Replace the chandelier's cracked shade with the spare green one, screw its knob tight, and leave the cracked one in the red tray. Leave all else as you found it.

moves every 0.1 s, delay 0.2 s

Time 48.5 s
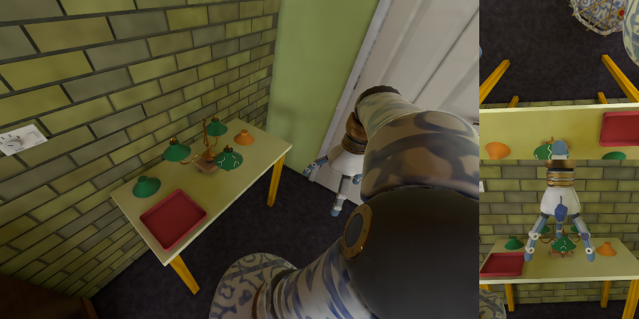C544 R567607333500600500403500474142t500418647i571541647m429541647e531534261

hold
B502500500
B507500500
B514501500
B521501500
B527501500
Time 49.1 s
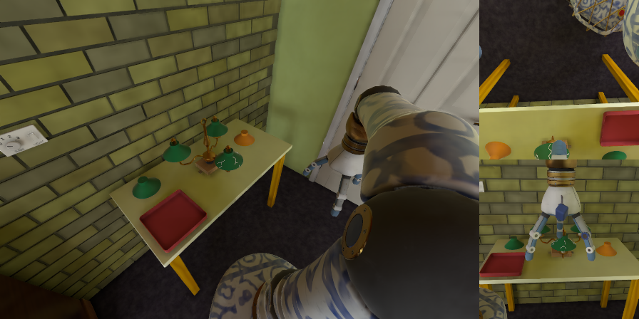C544 R567607333500600500403500474142t500418647i571541647m429541647e531534261

B533501500
B538501500
B543501500
B547502501
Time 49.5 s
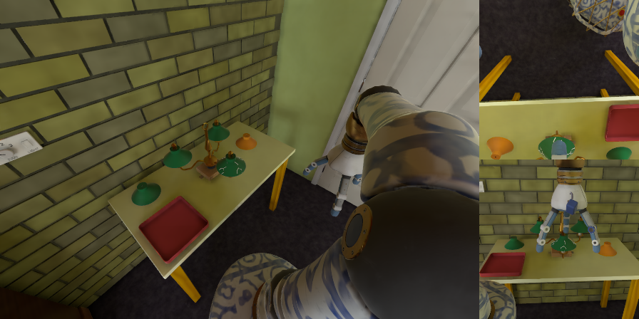C544 R567607333500600500403500474142t500418647i571541647m429541647e531534261

B549502501
B550502500
B550502500
B549502500
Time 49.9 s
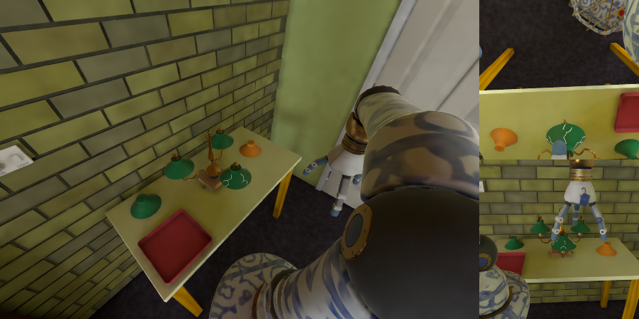C544 R567607333500600500404500474142t500418647i571541647m429541647e532534260

B548501500
B545501500
B541501501
B537502501
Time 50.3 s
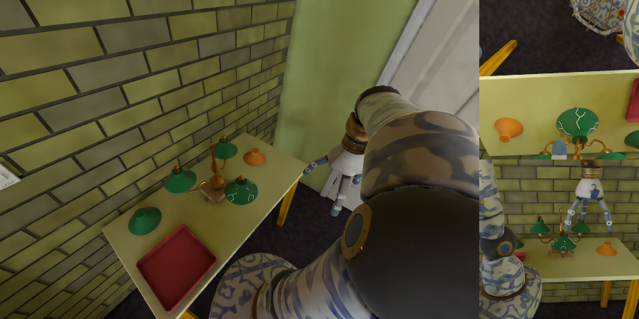C544 R567607333500600500403500474142t500418647i571541647m429541647e531534260

B531501500
B524501500
B518500500
B512501500
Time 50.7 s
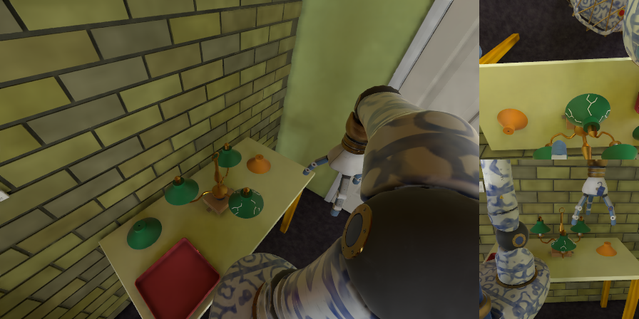C544 R567607333500600500404500474142t500418647i571541647m429541647e531534260

hold
hold
hold
hold
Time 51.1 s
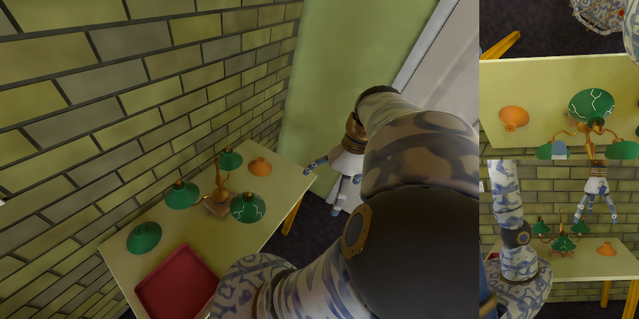C544 R567607333500600500404500474142t500418647i571541647m429541647e532534261

hold
hold
R499500500500501500500
R495502502500504500500t500506500i495497500m505497500
R489505504500508500500t500512500i490494500m510494500
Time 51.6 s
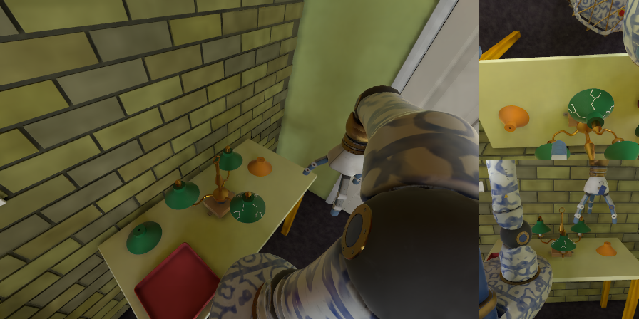C544 R567607333500600500403500474142t500418647i571541647m429541647e531534261

R479510508500514500500t500511500i490494500m510494500
R469514511500518500500t500509499i491495499m509495499
R461517514500520500500t500506500i491495500m509495500
R456519515500520500500t500505500i490495500m510495500
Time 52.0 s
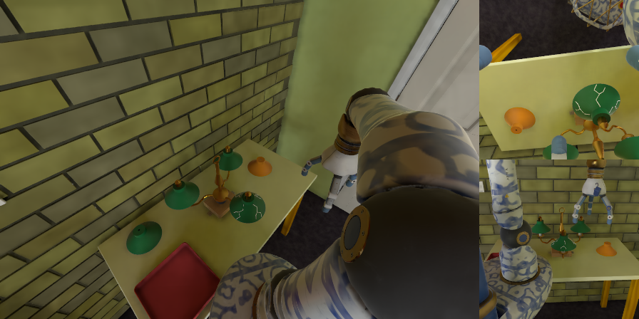C544 R561610335500600500401500489124t500430647i561535647m439535647e531534261

R454520516500520501500t500506500i490494500m510494500
R454520517500520501500t500507500i490494500m510494500
R454521517500521501500t500508500i490494500m510494500
R453521517501521500500t500508500i490494500m510494500
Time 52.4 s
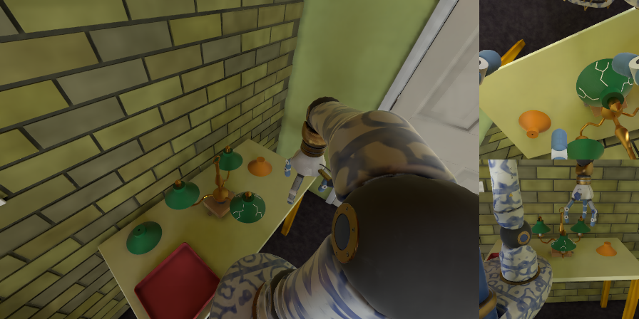C544 R543618342500600500402501517102t500437647i549529647m451529647e530533266

R454521517501520500500t500508500i490494500m510494500
R455520516501520501500t500508500i490494500m510494500
R458518515501521501500t500509500i489494500m511494500
R464515513501521501500t500510500i490495500m510495500
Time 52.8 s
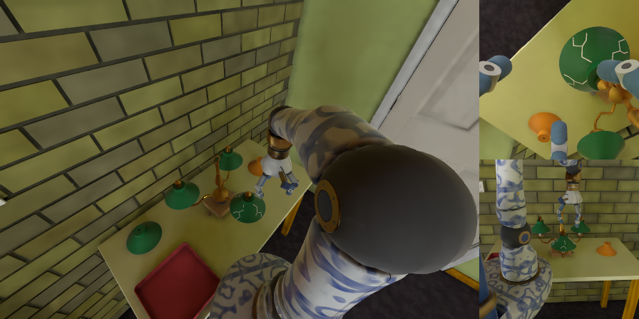C544 R523627349501600499411501546078t500447647i538522647m462522647e528533276

R474512510500520501500t500512500i495497500m505497500
R483508507500519501500t500512500i497498500m503498500
R493503503501512501500
R498500501t500507498i488493496m512493496
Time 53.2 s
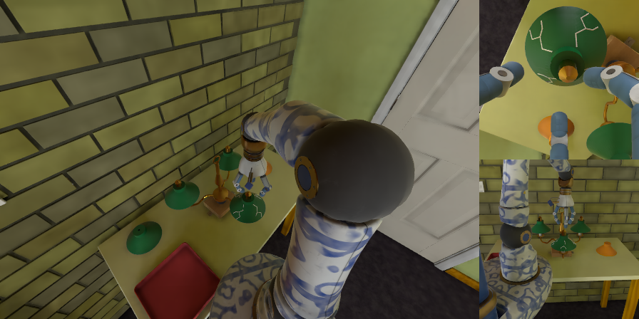C544 R511633353501600499426501567056t500458647i528517647m472517647e527534282

Rt500502500i499499500m501499500
R500500500500500500500t500505499i495497498m505497498
R500500500t500502501i505503502m495503502
Ri504502501m496502501
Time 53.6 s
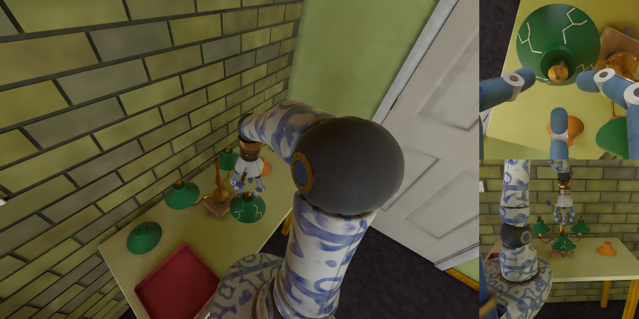C544 R509633354500600500434500575041t500467646i523513646m477513646e526534283

R500500500500502500500
R500500500500513500500
R500500500500526500500
R501501500500540500500
